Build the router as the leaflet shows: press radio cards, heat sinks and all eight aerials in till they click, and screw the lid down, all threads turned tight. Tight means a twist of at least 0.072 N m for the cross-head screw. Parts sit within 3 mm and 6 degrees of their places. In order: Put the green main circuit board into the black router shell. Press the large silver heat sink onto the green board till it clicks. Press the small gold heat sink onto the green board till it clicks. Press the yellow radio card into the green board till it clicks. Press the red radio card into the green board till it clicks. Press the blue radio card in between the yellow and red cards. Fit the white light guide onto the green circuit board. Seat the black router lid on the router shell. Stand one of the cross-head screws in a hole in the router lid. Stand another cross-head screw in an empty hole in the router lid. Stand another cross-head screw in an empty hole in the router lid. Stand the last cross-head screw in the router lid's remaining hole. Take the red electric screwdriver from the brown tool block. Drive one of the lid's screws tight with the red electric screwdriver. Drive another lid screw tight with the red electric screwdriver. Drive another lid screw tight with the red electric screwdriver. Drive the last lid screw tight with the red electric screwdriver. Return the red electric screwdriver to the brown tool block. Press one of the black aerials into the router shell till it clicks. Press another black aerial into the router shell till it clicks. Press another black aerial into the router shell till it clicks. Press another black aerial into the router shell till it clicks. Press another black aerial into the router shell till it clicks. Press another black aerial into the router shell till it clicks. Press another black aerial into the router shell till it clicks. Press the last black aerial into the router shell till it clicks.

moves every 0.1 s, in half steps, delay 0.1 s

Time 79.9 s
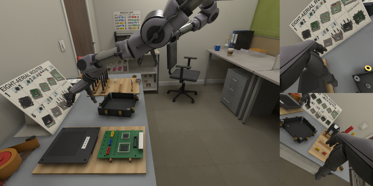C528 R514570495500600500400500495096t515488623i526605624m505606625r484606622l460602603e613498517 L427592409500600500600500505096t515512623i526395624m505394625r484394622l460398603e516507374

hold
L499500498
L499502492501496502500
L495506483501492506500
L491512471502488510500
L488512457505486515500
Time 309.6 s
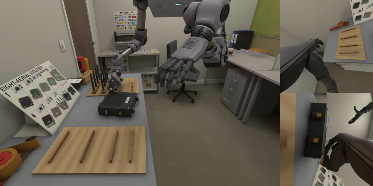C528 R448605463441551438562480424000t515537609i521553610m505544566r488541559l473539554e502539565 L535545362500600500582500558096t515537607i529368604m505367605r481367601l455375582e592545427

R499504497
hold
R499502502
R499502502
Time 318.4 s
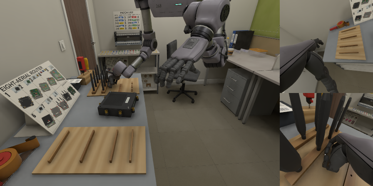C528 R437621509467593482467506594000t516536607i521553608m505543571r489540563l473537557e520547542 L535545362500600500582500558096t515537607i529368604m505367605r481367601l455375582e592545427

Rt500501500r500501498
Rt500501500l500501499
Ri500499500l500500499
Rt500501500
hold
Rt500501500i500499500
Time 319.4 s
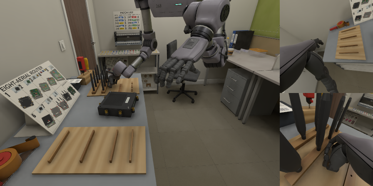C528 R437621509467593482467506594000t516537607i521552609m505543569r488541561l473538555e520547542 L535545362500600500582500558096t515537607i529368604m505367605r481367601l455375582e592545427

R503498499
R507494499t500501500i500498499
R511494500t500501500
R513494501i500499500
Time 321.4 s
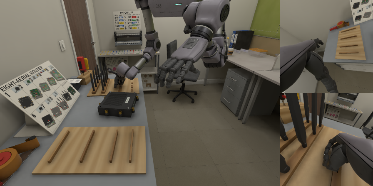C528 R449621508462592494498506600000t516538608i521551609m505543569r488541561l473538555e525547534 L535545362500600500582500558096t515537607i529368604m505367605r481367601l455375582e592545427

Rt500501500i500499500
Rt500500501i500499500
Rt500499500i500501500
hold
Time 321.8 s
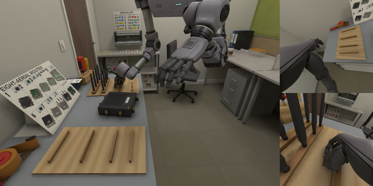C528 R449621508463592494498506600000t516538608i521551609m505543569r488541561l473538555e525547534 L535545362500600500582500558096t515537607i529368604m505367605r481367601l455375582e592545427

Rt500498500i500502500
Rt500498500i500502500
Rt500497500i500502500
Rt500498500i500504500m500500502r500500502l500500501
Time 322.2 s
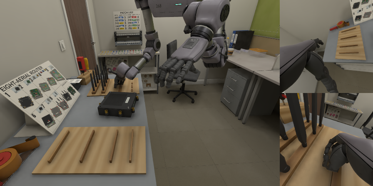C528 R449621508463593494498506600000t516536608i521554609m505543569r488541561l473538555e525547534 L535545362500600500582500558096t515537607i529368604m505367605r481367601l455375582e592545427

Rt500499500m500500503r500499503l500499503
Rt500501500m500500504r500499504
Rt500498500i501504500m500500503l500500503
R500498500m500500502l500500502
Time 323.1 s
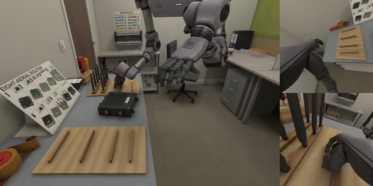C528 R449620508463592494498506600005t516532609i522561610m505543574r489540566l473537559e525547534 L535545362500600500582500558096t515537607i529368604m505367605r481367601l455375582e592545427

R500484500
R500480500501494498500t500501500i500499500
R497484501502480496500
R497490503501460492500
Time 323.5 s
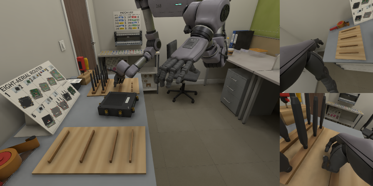C528 R449617508464593492491505599004t516533608i522560610m505543574r489540566l473537559e527546536 L535545362500600500582500558096t515537607i529368604m505367605r481367601l455375582e592545427

R496492505504440486500
R495494502508428486500
R495494502510420487500
R495494502512416488500
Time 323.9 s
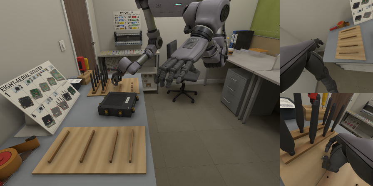C528 R448615508482597483442504582004t516533608i522560610m505543574r489540566l473537559e531543546 L535545361500600500582500558096t515537607i529368604m505367605r481367601l455375582e592545427

R495494502513418490500
R496494498514418493500
R496494498516416494500
R496494500517420496500
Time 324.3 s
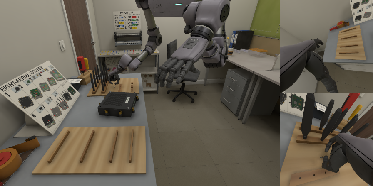C528 R448614508498599489405502531003t516533608i522560610m505543574r489540566l473537559e530539558 L535545362500600500582500558096t515537607i529368604m505367605r481367601l455375582e592545427

R496492500515426500500
R496494498513436501500
R496496500510454502500
R497498501505474502500
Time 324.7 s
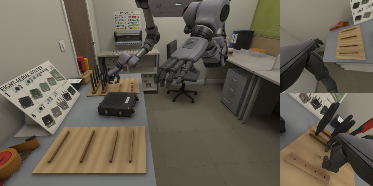C528 R447613509501600499401500484003t516533608i522560610m505543574r489540566l473537559e527536566 L535545362500600500582500558096t515537607i529368604m505367605r481367601l455375582e592545427

R500498500502490501500
hold
hold
hold
R498512499500514500500
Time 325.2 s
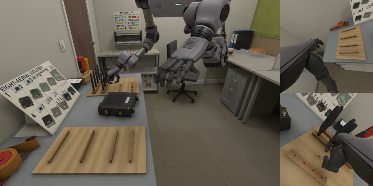C528 R447613509500600500402500480003t516533608i522560610m505543574r489540566l473537559e526536566 L535545362500600500582500558096t515537607i529368604m505367605r481367601l455375582e592545427

R499524497500528500500
R499528497500530500500
R500528500500524500500
R500524500500514500500
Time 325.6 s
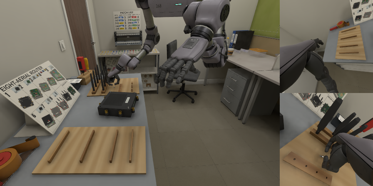C528 R447618508500600500400500498003t516533608i522560610m505543574r489540566l473537559e527539560 L535545362500600500582500558096t515537607i529368604m505367605r481367601l455375582e592545427

R500520500
R500510500
R500504500t500501500i500498500
Rt500504500i500495500
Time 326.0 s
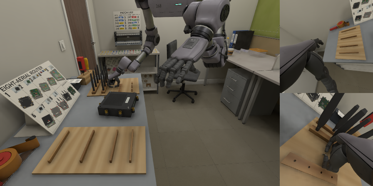C528 R447621508500600500400500502003t516533608i522560610m505543574r489540566l473537559e527540558 L535545362500600500582500558096t515537607i529368604m505367605r481367601l455375582e592545427

Ri500495500
Rt500504500i500495500
Rt500499500i500499499
Rt500501499i500497498m500500499r500500499l500500499
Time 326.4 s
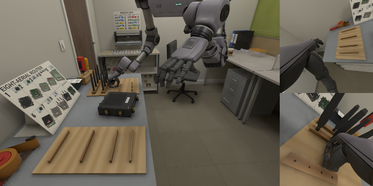C528 R447621508500600500400500502000t516536609i522555610m505543574r489540566l473537559e527540558 L535545362500600500582500558096t515537607i529368604m505367605r481367601l455375582e592545427

Rm500500497r500500497l500500498
Rt501503499i500497499l500500497
Rm500500497r500500497
Rt501503499m500500497r500500497l500500498
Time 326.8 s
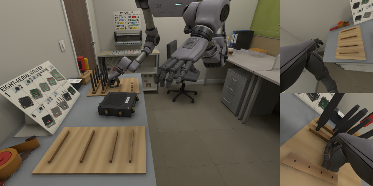C528 R447621508500600500400500502000t516536608i522554609m505543572r489540563l473537557e527540558 L535545362500600500582500558096t515537607i529368604m505367605r481367601l455375582e592545427

Ri500497499m500500497l500501498
R500498500t500503499m500500497r500501498
R500490500m500500497r500501498l500501498
R501482498500496500500
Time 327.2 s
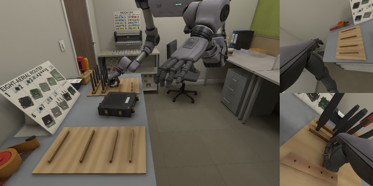C528 R447621508500600500400500502000t515536608i521554610m505543568r488541560l473538555e527540559 L535545362500600500582500558096t515537607i529368604m505367605r481367601l455375582e592545427

R507474488502484501500
R518470473503468503500
R526462457505452504500
R527454444507440505500
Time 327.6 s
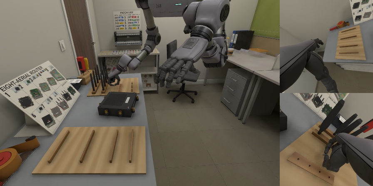C528 R450615504499600502401499484000t515536608i521554610m505543566r488541559l473539554e532538559 L535545362500600500582500558096t515537607i529368604m505367605r481367601l455375582e592545427

R519456436506436507500
R513460436506434507500
R503464434503434508500
R493468431503434508500
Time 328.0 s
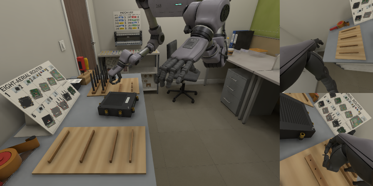C528 R453605491491600505421496439000t515536608i521554610m505543566r488541559l473539554e535539554 L535545362500600500582500558096t515537607i529368604m505367605r481367601l455375582e592545427

R481474424502430510500
R471478415500424511500
R463484405498418510500
R457492398496412509500
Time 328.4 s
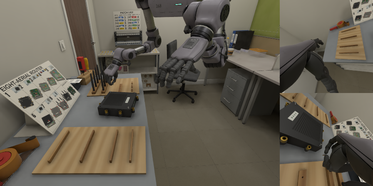C528 R448600473481598499465492407000t515536608i521554610m505543566r488541559l473539554e521545549 L535545362500600500582500558096t515537607i529368604m505367605r481367601l455375582e592545427

R456498391493408510500
R462504387492408509500
R474508384490408507500
R484510382489410506500
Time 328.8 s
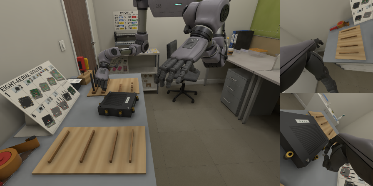C528 R440600448480596481533489406000t515536608i521554610m505543566r488541559l473539554e494548531 L535546362500600500582500558096t515537607i529368604m505367605r481367601l455375582e592545427

R498510385488416503500
R511506391488422501500
R512502413491444500500
R510500443496468500500
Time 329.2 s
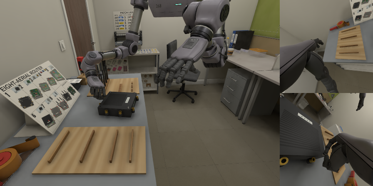C528 R441602423494593464581484443000t515536608i521554610m505543566r488541559l473539554e479542502 L535545361500600500582500558096t515537607i529368604m505367605r481367601l455375582e592545427

R507500475500484500500
hold
hold
hold
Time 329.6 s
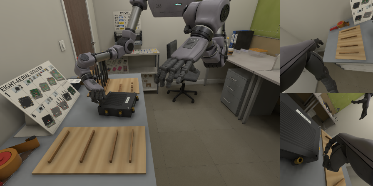C528 R442602418497593463586483452000t515536608i521554610m505543566r488541559l473539554e477540497 L535545362500600500582500558096t515537607i529368604m505367605r481367601l455375582e592545427

R501502503487500501500
R501502507472498503500
R503504512463496505500
R501504512458496506500
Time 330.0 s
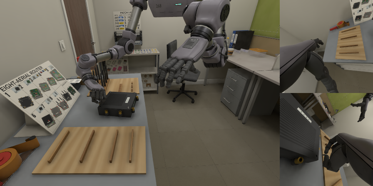C528 R443602418496587451587479456000t515536608i521554610m505543566r488541559l473539554e478542504 L535545362500600500582500558096t515537607i529368604m505367605r481367601l455375582e592545427

R502506510454496506500t502503498i500497498m500501500
R502506510454496506500
R502508510461498505500
R501510507472498503500
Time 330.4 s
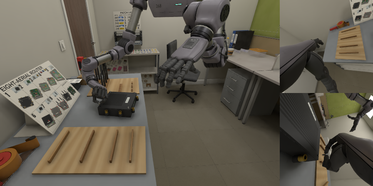C528 R443602420495566425590470467000t516536608i521554610m505544566r488541559l473539554e475543512 L535545362500600500582500558096t515537607i529368604m505367605r481367601l455375582e592545427

R500512504484498502500
R500512500
hold
hold
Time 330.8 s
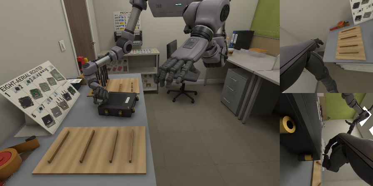C528 R443605420494558419590468471000t516536608i521554610m505544566r488541559l473539554e474542511 L535545362500600500582500558096t515537607i529368604m505367605r481367601l455375582e592545427

hold
R500504500503500499500
R500506500
R498504499
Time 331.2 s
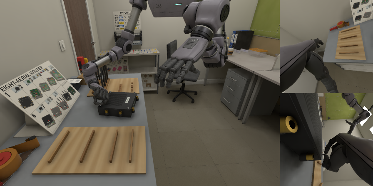C528 R443605420495559419590468471000t516536608i521554610m505544566r488541559l473539554e473542511 L535545362500600500582500558096t515537607i529368604m505367605r481367601l455375582e592545427

R500504500
R501504498
R499504497
R499504497
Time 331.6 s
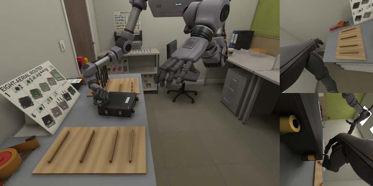C528 R443606420495559419590468471000t516536608i521554610m505544566r488541559l473539554e473542510 L535545362500600500582500558096t515537607i529368604m505367605r481367601l455375582e592545427

hold
hold
R500502500
R500504504
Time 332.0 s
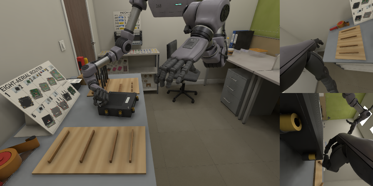C528 R443607420495559419590468471000t516536608i521554610m505544566r488541559l473539554e473541509 L535545362500600500582500558096t515537607i529368604m505367605r481367601l455375582e592545427

R501502507
R500502509
R501502507
R500502504
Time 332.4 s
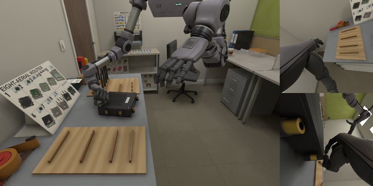C528 R443607421495559419590468471000t516536608i521554610m505544566r488541559l473539554e473542510 L535545361500600500582500558096t515537607i529368604m505367605r481367601l455375582e592545427

hold
R500502500
hold
hold
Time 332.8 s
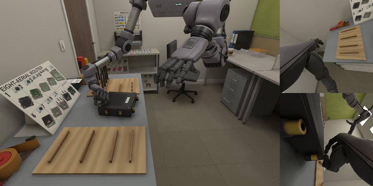C528 R443607421495559419590468471000t516536608i522554610m505544566r488541559l473539554e473542510 L535545362500600500582500558096t515537607i529368604m505367605r481367601l455375582e592545427

Rt501503499
Rt500502500i500498499
Rt500501500i500499500
Rt500499500i500501500
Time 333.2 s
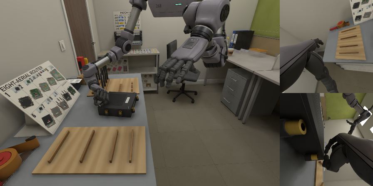C528 R443607421495559419590468471000t515536608i522554610m505544566r488541559l473539554e473542510 L535545362500600500582500558096t515537607i529368604m505367605r481367601l455375582e592545427

hold
Rt500498500i500502500
Ri500502500
Rt500495500i500504500
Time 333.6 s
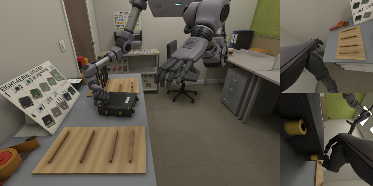C528 R443607421495559419590468471000t515535608i522556610m505544566r488541559l473539554e473542510 L535545362500600500582500558096t515537607i529368604m505367605r481367601l455375582e592545427

Rt500494500
Rt501494500i500503500
hold
R500500500t501497501
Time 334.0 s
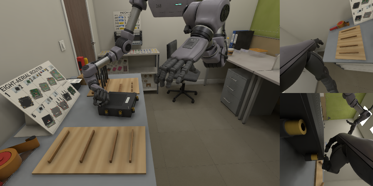C528 R443607421495559419590468471007t515530607i522560610m505544566r488541559l473539554e473542510 L535545362500600500582500558096t515537607i529368604m505367605r481367601l455375582e592545427

R500498500t501498501
R500496500
R500488500t501499501
R500480500t500501500i500501500m500500502r500500501l500500501
R502474501t500503500m500499504r500499504l500499503
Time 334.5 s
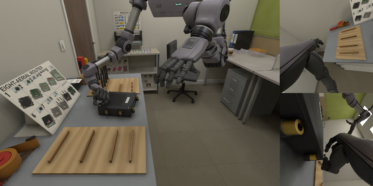C528 R443605421495559419590468471009t516528608i522560610m505544566r488541559l473539554e474542512 L535545362500600500582500558096t515537607i529368604m505367605r481367601l455375582e592545427

R500470500m500499505r500499505l500499504
R500474500m500500505r500499505l500499504
R500482500l500500503
R500490500m500500502r500500502
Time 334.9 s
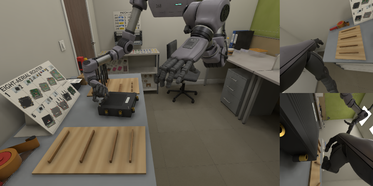C528 R443600421495559419590468471006t516531608i522561610m505544572r489540564l473537558e475543515 L535545362500600500582500558096t515537607i529368604m505367605r481367601l455375582e592545427

Rm500500501
Rm500500501
R500500500
R498498499503500499500t499501501i500499500
R494500499518498499500t500502500i500497499
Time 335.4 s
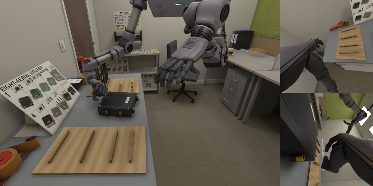C528 R443599421495559419590468471006t516532608i522561610m505544574r489540566l473538559e475543515 L535545362500600500582500558096t515537607i529368604m505367605r481367601l455375582e592545427

R491502496535494500500t500503499i500496498m500500497r500500497l500500498
R491498490558488501500t500501500i500500499m500500501r500500501l500500501
R492494483577484503500i500502500m500500501r500500501l500500501
R497492477586484503500i500502501
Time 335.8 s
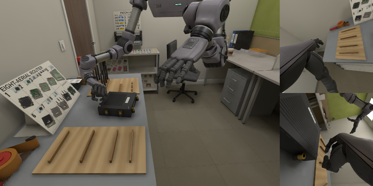C528 R442600421499582443592479468002t516534608i522558609m505544573r489540565l473538559e475540501 L535546362500600500582500558096t515537607i529368604m505367605r481367601l455375582e592545427

R505490478583486504500
R510490487566488503500
R511492494547492503500
R506496501525496502500
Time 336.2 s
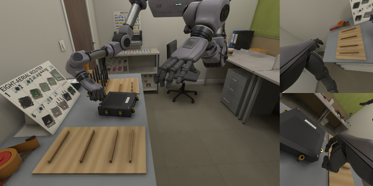C528 R443599419501600493595497470004t516533608i522560609m505544574r489540566l473538560e473528478 L535545361500600500582500558096t515537607i529368604m505367605r481367601l455375582e592545427

hold
hold
hold
R501490498
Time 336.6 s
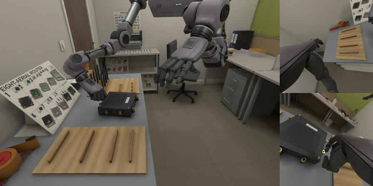C528 R443599420500600500596500471004t516533608i522560609m505544574r489540566l473538560e473526476 L535545362500600500582500558096t515537607i529368604m505367605r481367601l455375582e592545427

R500478500
R500476500
R500482500
R502490501
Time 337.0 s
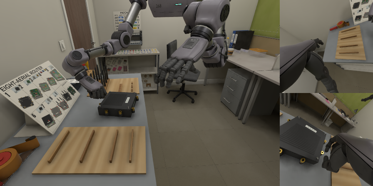C528 R443594419500600500596500471004t516533608i522560609m505544574r489540566l473538560e474528477 L535545362500600500582500558096t515537607i529368604m505367605r481367601l455375582e592545427

hold
hold
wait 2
Rt500496504i500505506m500500504r500500501
Rt499486512i501519515m500504521r500498513l501498505
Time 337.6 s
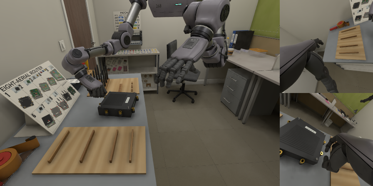C528 R443594419500600500596500471004t516533608i522560610m505544575r489540566l473538560e474528477 L535545362500600500582500558096t515537607i529368604m505367605r481367601l455375582e592545427

Rt499468516i503535516m500526543r500510539l500500526
Rt500464511i503536508m500551545r497546553l496525546
Rt501470503m500552528r495564541l489555540
Rt501484498m500534508r495556516l488559518
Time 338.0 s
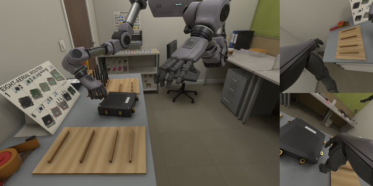C528 R443594419500600500596500471073t515500625i525598626m505578623r488563616l472547598e474528477 L535545362500600500582500558096t515537607i529368604m505367605r481367601l455375582e592545427

Rt500493498i500503499m500514500r498523501
Rt500497499i500502499m500510499r499510498l496518494
Ri500502500m500507500
Ri500501500
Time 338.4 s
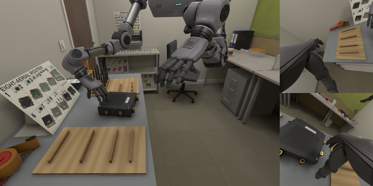C528 R443594419500600500596500471096t515489623i526603625m505604625r484604622l461599604e474528477 L535545362500600500582500558096t515537607i529368604m505367605r481367601l455375582e592545427

Rr500501500l500502499
Ri500501500l500500501
hold
Rl500500501 B498499501
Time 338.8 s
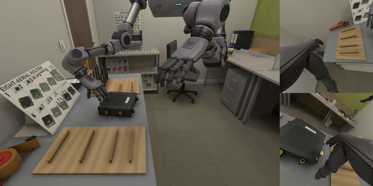C528 R443594419500600500596500471096t515488623i526605624m505607625r484607622l460601604e474528477 L535545362500600500582500558096t515537607i529368604m505367605r481367601l455375582e592545427

Rl500501499 B488496508
B474490518
B463486526
B460485528
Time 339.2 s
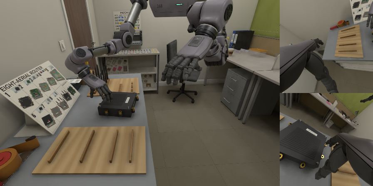C528 R450594424500600500597500476096t515488623i526605624m505607625r484606622l460602603e478528483 L545545371500600500579500562096t515537607i529368604m505367605r481367601l455375582e599545439

B467487523
B481492514
hold
hold
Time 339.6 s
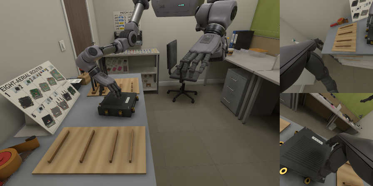C528 R457594430500600500598500481096t515488623i526605624m505607625r484606622l460602603e482528490 L554546381500600500576500565096t515537607i529368604m505367605r481367601l455375582e605545451

hold
hold
hold
hold
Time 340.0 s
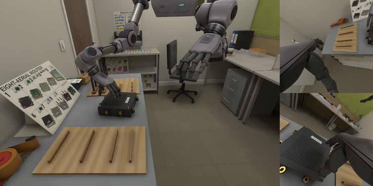C528 R457594429500600500598500480096t515488623i526605624m505607625r484606622l460602603e482528489 L553545380500600500576500565096t515537607i529368604m505367605r481367601l455375582e605545450

hold
hold
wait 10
R482494515497506501500t500503501i500497501m500496500r500496500l500500501 Lt500499501i500504503m500503503r500503503l501503504
R463488534495516502500t500506502i500499501m500498500r500498500l500499501 Lt500497502i499505505m500505505r501504505l501504506
